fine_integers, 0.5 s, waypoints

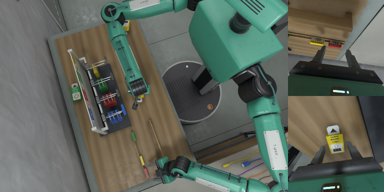R 480 -24 935, -8 -15 -99, 89 -46 0, 68. L 601 389 950, 58 -6 -81, 10 99 0, 62. Base. Camera 595 251 2051, -11 -21 -97, -90 44 1
48040,-2444,93520,25979,15828,-2237,6814,60078,38869,95021,1318,25168,-405,6182,0,0,0

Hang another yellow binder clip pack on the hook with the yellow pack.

47845,-2977,90256,25983,15826,-2215,6814,60088,38856,95020,1319,25169,-403,6182,36,65,-1
